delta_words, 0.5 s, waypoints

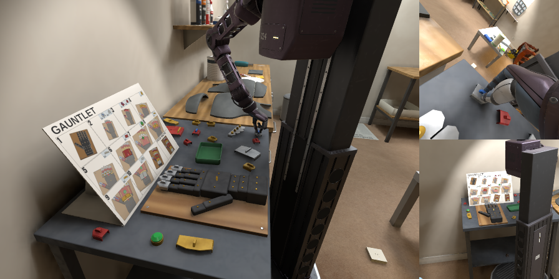R 237 450 946, 1 100 0, 99 -1 -13, 0, tips 13 31 105, 14 47 106, 6 37 62, -9 34 55, -18 33 50. Base. Camera 478, 1 47 88, 100 -2 0

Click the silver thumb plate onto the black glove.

R left 1 tipaway 0t501512497i502488497m500500497r500500498l501500498 B500500500
